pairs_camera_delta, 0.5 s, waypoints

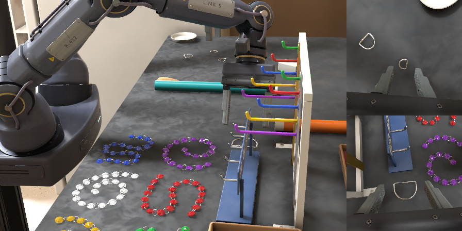R 155 11 1097, -9 99 -9, -96 -6 26, 74. L 131 -261 1661, 5 90 43, 63 -36 69, 39. Camera 1395, -5 -90 -43

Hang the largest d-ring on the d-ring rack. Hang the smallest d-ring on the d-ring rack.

R: position x=-4 y=+44 z=+2 rotation rx=-0.1 ry=-0.8 rz=-0.4 | L: position x=+1 y=+41 z=+16 rotation rx=+0.2 ry=+4.3 rz=+2.1
